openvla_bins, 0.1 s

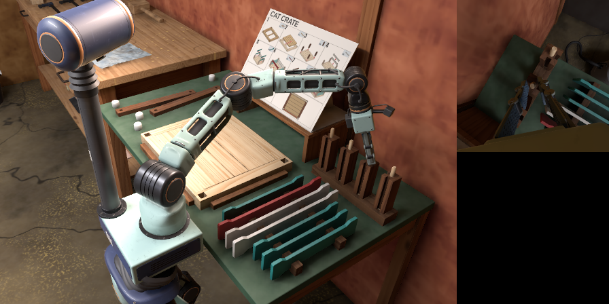R 467 12 1356, 33 80 50, -20 58 -79, 25. Base. Camera 1001, 0 -81 -58

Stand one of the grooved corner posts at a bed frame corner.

128 128 128 126 127 129 1 128 128 128
